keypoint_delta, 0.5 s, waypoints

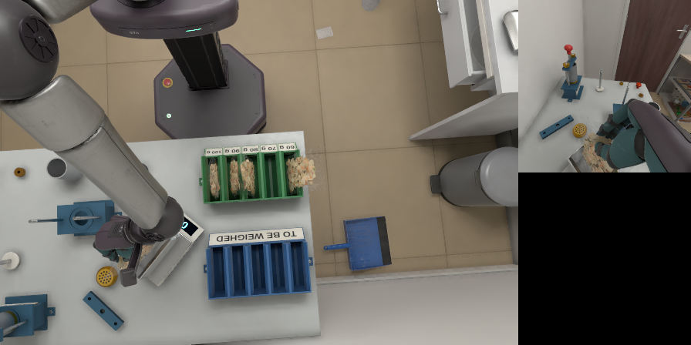R -307 787 -106, -10 87 -48, -98 0 20, 1, tips 15 38 124, 21 53 126, 4 54 125, -12 49 122, -28 50 110. Base. Camera 1037, 0 99 10, 100 0 0

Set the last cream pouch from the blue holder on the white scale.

R500550500495500500504501499t501506498i499495498m500500500r500499500l500500500 B500500500
